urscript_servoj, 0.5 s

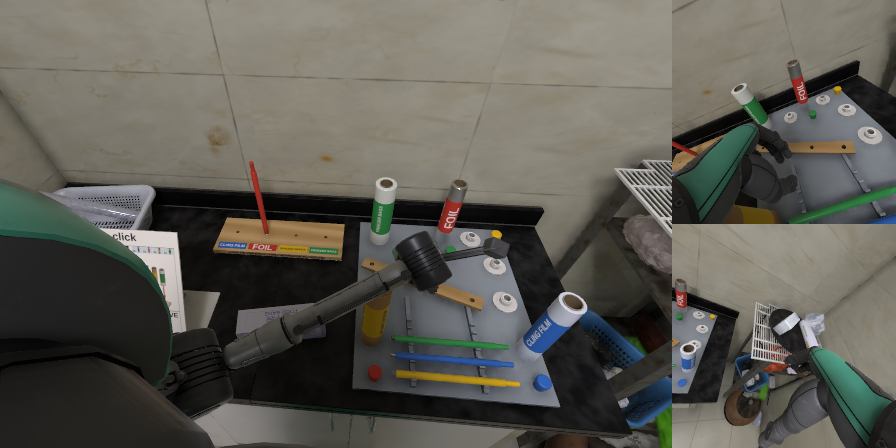R joints 2 105 12 110 94 -64 25, 452 -389 1299, 0 0 -100, 100 0 0, 96, tips 15 -12 123, 21 106 124, 4 106 125, -13 107 122, -28 104 102. L joints 13 14 -34 103 -9 -80 73, 484 83 965, 12 -24 -96, -84 -54 2, 24, tips 15 -27 125, 24 -66 125, 6 -67 126, -10 -40 66, -22 -39 60. Torso joints 435. Base. Head 31 45. Camera 70 42 1497, 60 37 -71, 52 -85 0
servoj([0.0281, 1.8298, 0.2156, 1.9169, 1.6390, -1.1088, 0.4374]) # right
rq_move(0) # right
set_thumb([0.015, -0.012, 0.123]) # right
set_index([0.021, 0.106, 0.124]) # right
set_middle([0.004, 0.106, 0.125]) # right
set_ring([-0.013, 0.107, 0.122]) # right
set_little([-0.028, 0.104, 0.102]) # right
servoj([0.2333, 0.2359, -0.5901, 1.8031, -0.1617, -1.3989, 1.2804]) # left
rq_move(191) # left
set_thumb([0.015, -0.027, 0.125]) # left
set_index([0.024, -0.066, 0.125]) # left
set_middle([0.006, -0.067, 0.126]) # left
set_ring([-0.010, -0.040, 0.066]) # left
set_little([-0.022, -0.039, 0.060]) # left
set_torso([0.435])
set_base([0.000, 0.000, 0.0000])
set_head([0.5473, 0.7888])

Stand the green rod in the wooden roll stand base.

servoj([0.0322, 1.8281, 0.2147, 1.9193, 1.6385, -1.1114, 0.4389]) # right
servoj([0.4317, 0.1015, -0.9495, 1.4177, -0.2318, -1.4627, 1.3995]) # left
rq_move(190) # left
set_ring([-0.010, -0.040, 0.065]) # left
set_little([-0.021, -0.039, 0.059]) # left
set_base([0.000, 0.000, -0.0002])
